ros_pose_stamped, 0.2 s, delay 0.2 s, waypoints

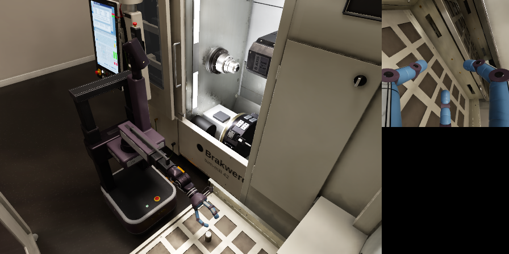R 829 -6 227, 95 -2 -32, 14 -87 47, 69, tips 0 -43 147, 37 21 147, -37 21 147. Camera 1235 -539 1363, -57 53 -63, 68 74 1
pose: {position: {x: 0.8290, y: -0.0058, z: 0.2271}, orientation: {x: 0.786, y: 0.201, z: 0.563, w: 0.157}}
gripper: {position: 0.0692}
thumb: {thumb_x: 0.0000, thumb_y: -0.0428, thumb_z: 0.1466}
index: {index_x: 0.0369, index_y: 0.0211, index_z: 0.1468}
middle: {middle_x: -0.0368, middle_y: 0.0212, middle_z: 0.1468}

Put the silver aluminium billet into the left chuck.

pose: {position: {x: 0.8303, y: -0.0057, z: 0.2266}, orientation: {x: 0.788, y: 0.215, z: 0.554, w: 0.165}}
gripper: {position: 0.0673}
thumb: {thumb_x: 0.0000, thumb_y: -0.0418, thumb_z: 0.1466}
index: {index_x: 0.0349, index_y: 0.0201, index_z: 0.1468}
middle: {middle_x: -0.0348, middle_y: 0.0202, middle_z: 0.1468}
